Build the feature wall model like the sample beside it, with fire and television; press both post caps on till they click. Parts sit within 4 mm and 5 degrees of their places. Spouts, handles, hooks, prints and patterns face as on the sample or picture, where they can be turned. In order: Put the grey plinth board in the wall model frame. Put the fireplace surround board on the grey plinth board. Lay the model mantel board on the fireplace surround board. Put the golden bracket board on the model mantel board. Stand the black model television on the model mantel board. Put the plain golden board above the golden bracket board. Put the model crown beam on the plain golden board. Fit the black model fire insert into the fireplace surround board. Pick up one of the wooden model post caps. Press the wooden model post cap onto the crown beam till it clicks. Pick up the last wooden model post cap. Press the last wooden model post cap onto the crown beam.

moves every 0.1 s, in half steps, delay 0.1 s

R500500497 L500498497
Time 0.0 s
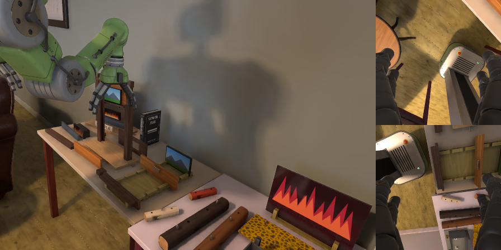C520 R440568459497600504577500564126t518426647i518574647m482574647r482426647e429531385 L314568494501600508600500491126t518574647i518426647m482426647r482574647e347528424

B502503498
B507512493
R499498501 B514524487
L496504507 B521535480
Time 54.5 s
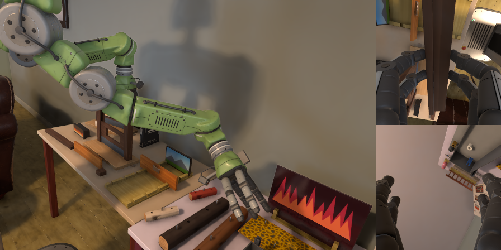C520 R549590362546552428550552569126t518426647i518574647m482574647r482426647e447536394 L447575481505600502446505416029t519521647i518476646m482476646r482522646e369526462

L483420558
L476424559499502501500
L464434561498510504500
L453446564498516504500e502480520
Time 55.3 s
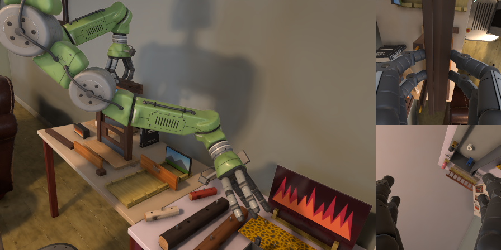C520 R549590362546552428550552569126t518426647i518574647m482574647r482426647e447536394 L430552509501600500431500428029t519521647i518476646m482476646r482522646e368516469

L428532557
Re501498501 L432542556503502500500e479532501
L436550555503496500500e477524497
Re501496501 L443550554503492497500e484522501
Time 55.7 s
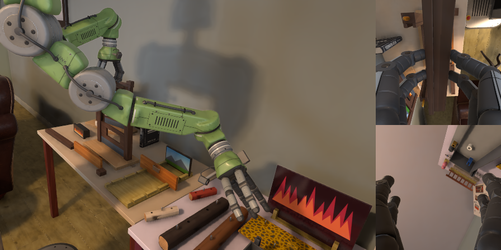C520 R549590362546552428550552569126t518426647i518574647m482574647r482426647e447536394 L417558520500600500427500432029t519521647i518476646m482476646r482522646e365520469

L463542554
L486534552504496499500
L507524548503496500500
L521516543
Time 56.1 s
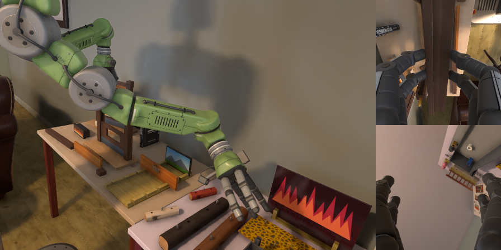C520 R549590362546552428550552569126t518426647i518574647m482574647r482426647e447535394 L409568531501600501430501429029t519521647i518476646m482476646r482522646e364525472

L523506533
L519502520
L508500509
hold
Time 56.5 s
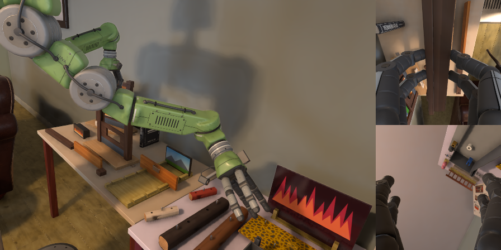C520 R549590362546552428550552569126t518426647i518574647m482574647r482426647e447535394 L414571539501600501431501428029t519521647i518476646m482476646r482522646e368525478

hold
hold
L501500499
L503502500497500500500
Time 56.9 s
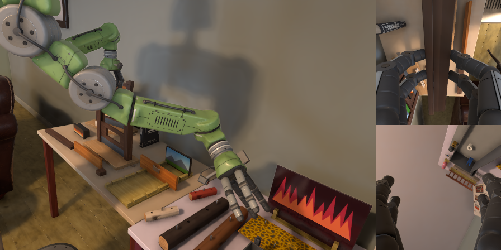C520 R549590362546552428550552569126t518426647i518574647m482574647r482426647e447535394 L414571539501600501431502428029t519521647i518476646m482476646r482522646e368525478

L501506499496500501500
L499510499497500503500
L499512499
L499512499
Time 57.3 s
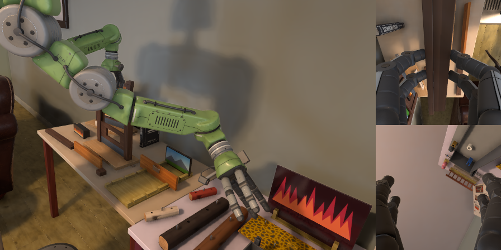C520 R549590362546552428550552569126t518426647i518574647m482574647r482426647e447535394 L415572539500600499431499428029t519521647i518476646m482476646r482522646e369525479

L499512499
L499512499
hold
hold
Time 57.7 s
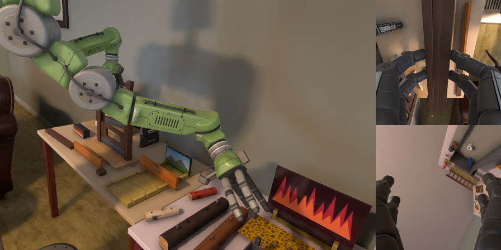C520 R549590362546552428550552569126t518426647i518574647m482574647r482426647e447535394 L415575539499600499431499428029t519521647i518476646m482476646r482522646e369526479

hold
Re504488502 L497510500
L497526500
L497546500
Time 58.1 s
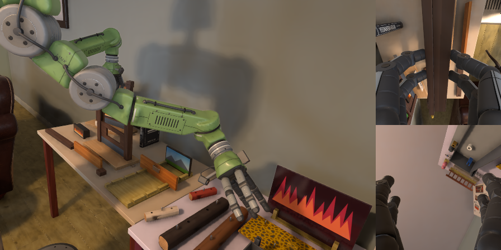C520 R549590362546552428550552569126t518426647i518574647m482574647r482426647e447535394 L415576539500600499431499428029t519521647i518476646m482476646r482522646e369526479

L499562499
L499572499
L499578499
L499580499
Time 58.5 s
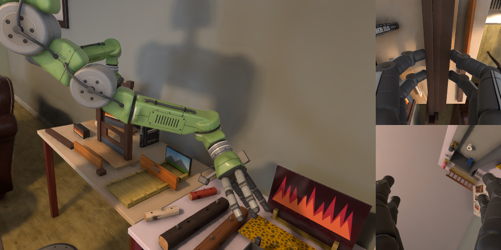C520 R549590362546552428550552569126t518426647i518574647m482574647r482426647e447534394 L415589539499600499431499428029t519521647i518476646m482476646r482522646e369531478

L497578500
L497564500
L499552499
L499536499
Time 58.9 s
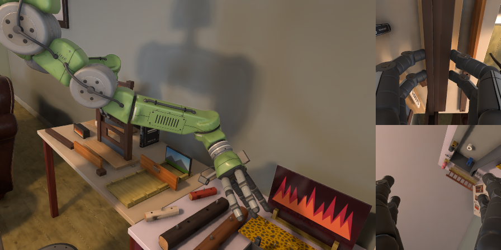C520 R549590362546552428550552569126t518426647i518574647m482574647r482426647e447534394 L415606539499600499431499428029t519521647i518476646m482476646r482522646e369535479

L499526499
L499520499
L499516499
L499508499
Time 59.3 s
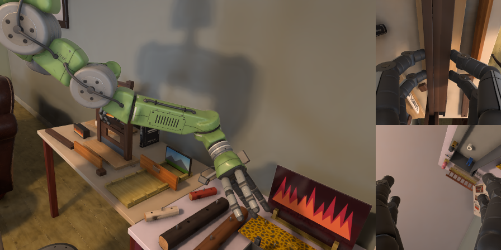C520 R549590362546552428550552569126t518426647i518574647m482574647r482426647e447534394 L415612539499600499431499428029t519521647i518476646m482476646r482522646e369536479

hold
hold
R494490508500498503500 Lt500484494i500524491m500522492r500478492
R488478519500494508500 Lt500494498i500509498m500508498r500492498
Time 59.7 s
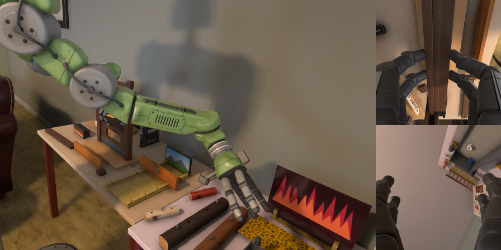C520 R549590362546552428550552569126t518426647i518574647m482574647r482426647e447534394 L415614539500600499431499428029t519521647i518476646m482476646r482522646e369537479

R481462535498492516500 L497486500t500501500i500499500m500499500r500501500
R476450547495488521500 L499470501t500501500i500499500m500499500r500501500
R470438559495484524500 L500444506501498499500t500502500i500499500m500499500r500501500
R466430566496482528500 L501422510503498497500t500502500i500498500m500498500r500502500
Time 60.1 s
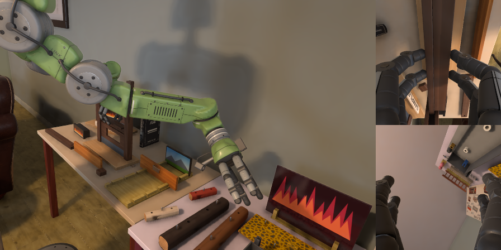C520 R546583369545556430540558571126t518426647i518574647m482574647r482426647e444531395 L415611539500600499431499428034t519523647i518474647m482474646r482524647e369536479

R466428568495482530500 L504404521506496495500t500506500i500495500m500495500r500505500
R467434564495482527500 L506400533510494493500t500509500i500492500m500492500r500509500
R472444554497484523500 L507396540513494490500i500494500m500494500
R479454545498488518500 L506396541513494490500
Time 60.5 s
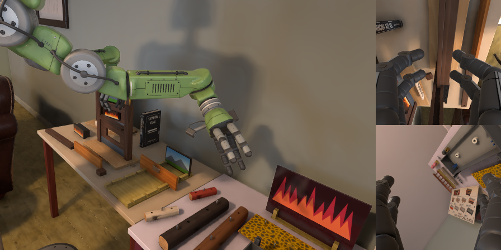C520 R538567385543563435514566574126t518426647i518574647m482574647r482426647e440524396 L417589545504600506433507426047t519531647i518468647m482469646r482531647e369531479

R485466531498492513500 L495398544513490490500
R490478518498494510500 L480402546513486488500
R494490508 L456416550513478482500
R496496501e503496503 L434434549512472481500e474498502
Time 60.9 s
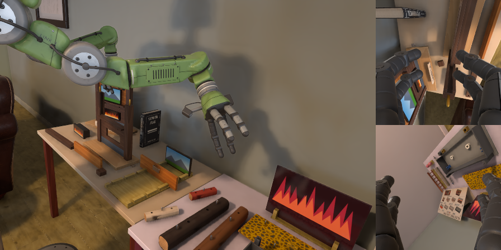C520 R535561391541566437504568573126t518426647i518574647m482574647r482426647e440522397 L416570554511598515439518423051t519534647i518466647m482467646r482533647e368526481

L417458546509470480500
L407476541506468480500
L398490538505466479500
L397498537503468480500
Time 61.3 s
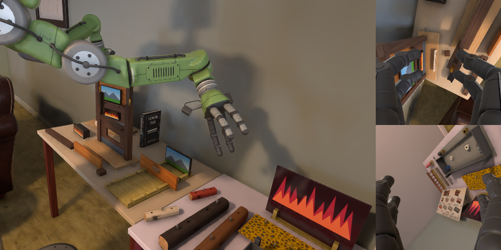C520 R535561391541566437504568573126t518426647i518574647m482574647r482426647e440521397 L397560566523594526465532412051t519534647i518466647m482467646r482534647e360527480

L397502534503468480500
L397504534502468479500
L399504533501470477500
L406502531501472480500
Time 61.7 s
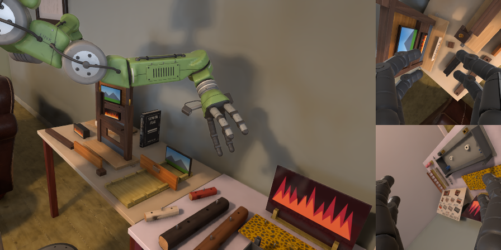C520 R535561391541566437504568573126t518426647i518574647m482574647r482426647e440521397 L375560574531589533492537407051t519534647i518466647m482467646r482534647e353528481

R499498499 L419502525500474483500
L434500521500480486500
L454500513499486490500
L471498508500492494500
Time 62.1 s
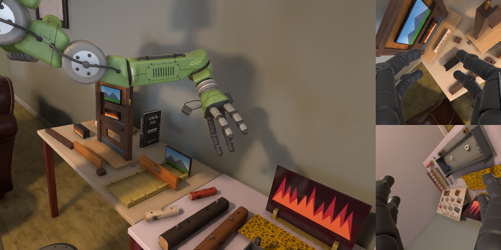C520 R535561391541566437504568573126t518426647i518574647m482574647r482426647e440521397 L361561580536586537511536407051t519534647i518466647m482467646r482534647e349527483

L486498502500496497500
hold
hold
hold
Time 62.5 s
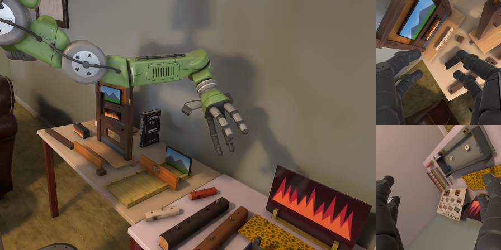C520 R535561391541566437504568573126t518426647i518574647m482574647r482426647e440521397 L357560581537585538516535408051t519534647i518466647m482467646r482534647e348527484

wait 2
R499500496 L502500496
R500500494
L500498497
hold
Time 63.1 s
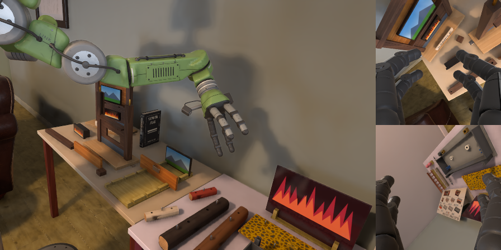C520 R535561391541566437504568573126t518426647i518574647m482574647r482426647e440521397 L357561581537585539516535408051t519534647i518466647m482467646r482534647e348527484

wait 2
R499506499 L500504497
R499516499e500516500 L500516497e501524501
R499528499e500512500 L499528499e500538503
R499538499e500542500 L500536500e500544503
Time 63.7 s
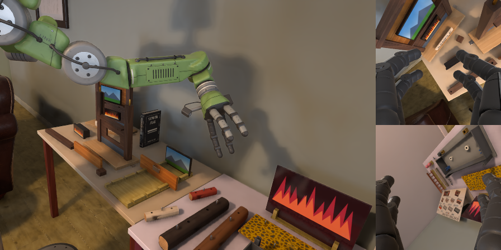C520 R535563391541566437504568573126t518426647i518574647m482574647r482426647e440522397 L357562581537585538516535408051t519534647i518466647m482467646r482534647e348529484

R500544500e500556500 L499544499e500546500
R500556497e500558500 L500556497e502552496
R500556497e500550500 L499552499e500550497
R500552497e500548500 L500550497e501548499
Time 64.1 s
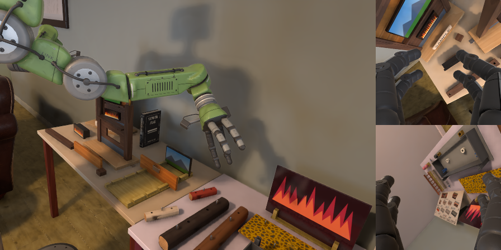C520 R535573391541566437504568573126t518426647i518574647m482574647r482426647e440532397 L357572581537585539516535408051t519534647i518466647m482467646r482534647e348539484

R499544499e500546500 L499544499e501546499
R499542499e500544500 L500542497e501544499
R499544499e500544500 L499542499e500544500
R500542497e500544500 L499540499e500544500
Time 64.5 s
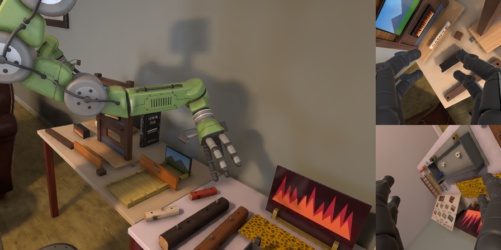C520 R535583391541566437504568573126t518426647i518574647m482574647r482426647e440542397 L357583581537585539516535408051t519534647i518466647m482467646r482534647e348549484

R500542497e500544500 L499542499e500544500
R499544499e500544500 L500544497e501544499
R499542499e500544500 L500542497e501544499
R499542499e500544500 L500540497e500544500
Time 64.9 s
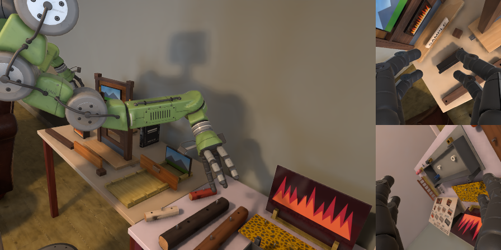C520 R535594391541566437504568573126t518426647i518574647m482574647r482426647e440554397 L357594581537585538516535408051t519534647i518466647m482467646r482534647e348561483

R500542497e500544500 L499540499e500544500
R500544497e500544500 L499542499e500544500
R499540499e500542500 L499540499e500544500
R499536499e500540500 L499534499e500542500
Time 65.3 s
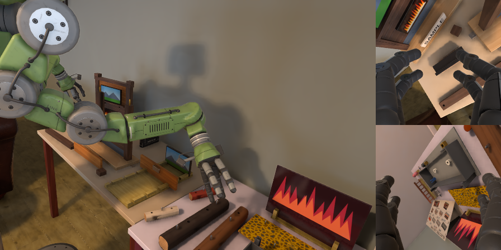C520 R535602391541566437504568573126t518426647i518574647m482574647r482426647e440561397 L357602581537585539516535408051t519534647i518466647m482467646r482534647e348568484

R499524499e500532500 L499524499e501532501
R500512497e500518500 Le500520500
L500502497
hold
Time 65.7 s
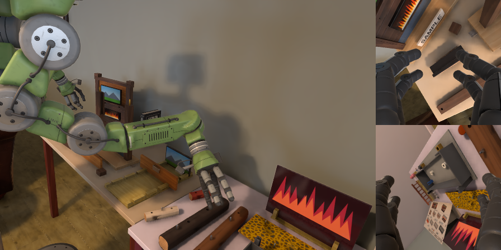C520 R535608391541566437504568573126t518426647i518574647m482574647r482426647e440568397 L357607581537585539516535408051t519534647i518466647m482467646r482534647e348575484

hold
hold
R500500500
R497500506500496503500t500506500i500494500m500494500r500506500
R495502513500494508500t500512500i500489500m500489500r500511500
